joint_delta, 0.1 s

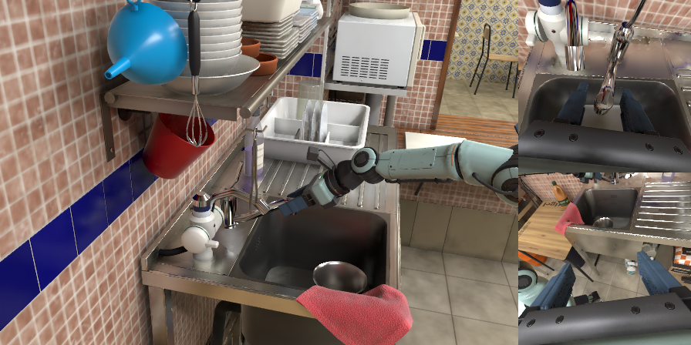R joints -28 -21 -11 105 24 65 117, 265 -88 505, 27 78 -57, 93 -35 -5, 94. L joints 22 8 2 89 123 -24 50, 472 507 355, 63 47 -62, 60 -80 0, 50. Torso joints 290. Camera -344 1095 917, 77 -47 -43, -51 -86 3

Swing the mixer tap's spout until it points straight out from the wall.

L499502500499500499501462
